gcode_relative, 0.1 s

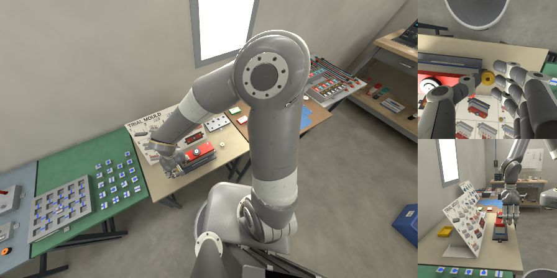R 228 371 156, 0 0 -100, -68 74 0, 24, tips 0 -23 176, 30 19 177, 0 24 179, -30 19 178. Base. Camera 7 168 859, 51 9 -85, 17 -99 0

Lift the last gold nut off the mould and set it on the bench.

G91 G1 X-4.9 Y1.0 Z-19.0 A0.4 B-0.2 C-7.8 S8.2
M100 (thumb) 0.0 -1.4 0.3
